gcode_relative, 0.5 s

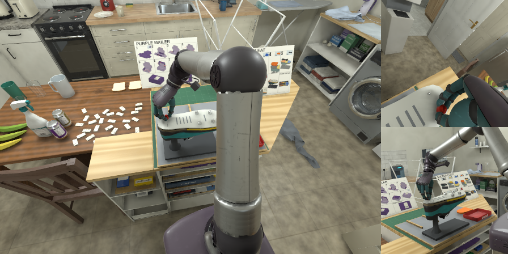R 534 65 230, 1 0 -100, -29 96 -1, 9, tips 16 33 124, 24 56 125, 6 58 125, -10 43 56, -22 42 51. Base. Camera 16 129 753, 62 -20 -76, -31 -95 0

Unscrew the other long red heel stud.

G91 G1 X0.6 Y0.3 Z0.2 A0.1 B-0.1 C39.1 S0.0
